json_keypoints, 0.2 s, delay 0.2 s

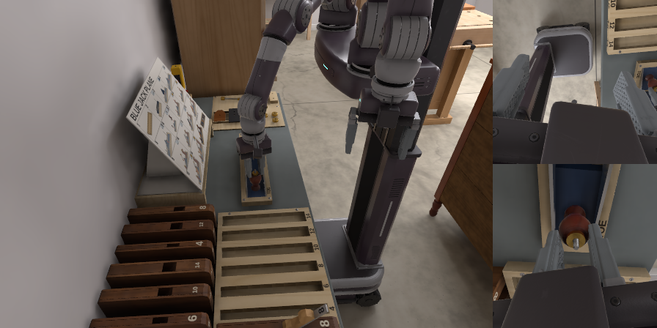R 374 204 83, 0 0 -100, -96 -26 0, 30. L 131 444 322, 0 -1 -100, 96 -28 1, 94. Base. Camera 400 971 716, 0 -79 -62, -100 4 -5
{"right": {"points": [374.8, 204.9, 203.0, 398.5, 211.1, 82.9, 350.2, 197.8, 83.1]}, "left": {"points": [131.1, 445.9, 442.2, 186.1, 428.7, 322.5, 76.6, 460.3, 321.9]}, "base": [0.0, 0.0, 0.000]}

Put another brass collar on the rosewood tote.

{"right": {"points": [374.4, 198.0, 234.6, 398.1, 204.2, 114.5, 349.8, 191.0, 114.7]}, "left": {"points": [131.3, 446.0, 442.2, 186.2, 428.8, 322.4, 76.7, 460.4, 322.0]}, "base": [-0.1, 0.0, 0.000]}
